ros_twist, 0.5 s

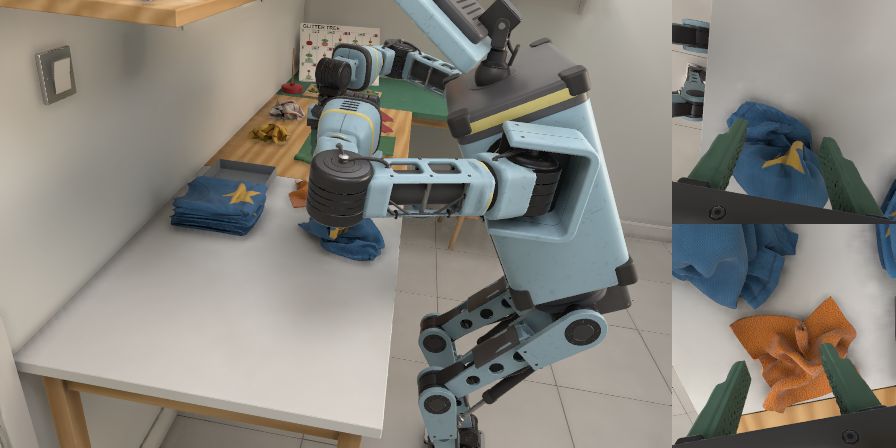R 477 -180 177, 0 0 -100, 100 -1 0, 60. L 380 82 172, 0 0 -100, 100 0 0, 61. Base. Camera 296 1119 691, 9 -87 -49, -98 -15 9

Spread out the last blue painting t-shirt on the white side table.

right_twist: {linear: {x: 0.000, y: 0.000, z: 0.000}, angular: {x: 0.00, y: 0.00, z: 0.00}}
right_gripper: {position: 0.060}
left_twist: {linear: {x: 0.000, y: 0.000, z: 0.000}, angular: {x: 0.00, y: 0.00, z: 0.00}}
left_gripper: {position: 0.061}
cmd_vel: {linear: {x: -0.078, y: 0.003}, angular: {z: -0.001}}
